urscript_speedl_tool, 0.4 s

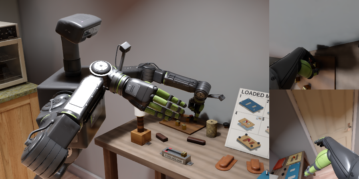R 92 369 935, 82 53 21, 33 -15 -93, 96, tips 15 -12 123, 21 106 124, 4 106 125, -13 107 122, -28 104 102. L 294 772 1733, -23 97 3, -14 0 -99, 14, tips 15 -26 124, 15 -68 125, 6 -44 74, -10 -40 66, -22 -39 60. Base. Camera 810, -1 33 94, 100 4 0

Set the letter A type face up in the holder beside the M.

speedl(in_tool([0.000, 0.001, 0.000, 0.00, 0.00, 0.00]), a=5) # right
rq_move(0) # right
set_thumb([0.000, 0.000, 0.000]) # right
set_index([0.000, 0.000, 0.000]) # right
set_middle([0.000, 0.000, 0.000]) # right
set_ring([0.000, 0.000, 0.000]) # right
set_little([0.000, 0.000, 0.000]) # right
speedl(in_tool([0.001, 0.001, 0.001, 0.00, 0.00, 0.00]), a=5) # left
rq_move(238) # left
set_thumb([-0.001, -0.011, 0.000]) # left
set_index([0.000, 0.011, 0.000]) # left
set_middle([0.000, 0.000, 0.000]) # left
set_ring([0.000, 0.000, 0.000]) # left
set_little([0.000, 0.000, 0.000]) # left
set_base([0.000, 0.000, 0.000])
